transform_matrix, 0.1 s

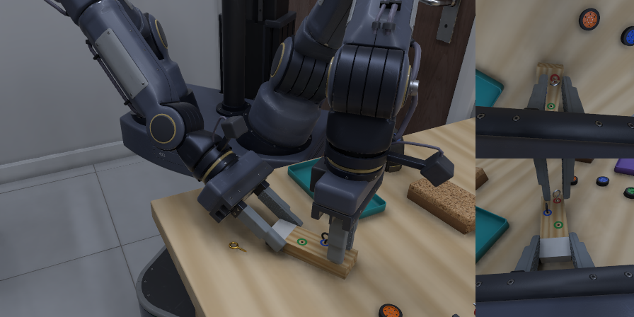R 406 297 18, 13 86 -50, 99 -14 1, 39. L 426 380 41, 0 0 -100, 99 -13 0, 20. Camera 867 448 432, -77 -37 -52, -44 90 0
right matrix: 0.066 0.990 0.127 0.406 0.497 -0.143 0.856 0.297 0.865 0.006 -0.501 0.018; gripper: 0.039
left matrix: 0.130 0.992 0.003 0.426 0.992 -0.130 -0.001 0.380 -0.001 0.003 -1.000 0.041; gripper: 0.020

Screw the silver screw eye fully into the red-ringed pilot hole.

right matrix: 0.066 0.990 0.127 0.406 0.496 -0.143 0.857 0.297 0.866 0.006 -0.500 0.018; gripper: 0.000
left matrix: -0.359 0.933 0.002 0.427 0.933 0.359 -0.001 0.379 -0.001 0.001 -1.000 0.041
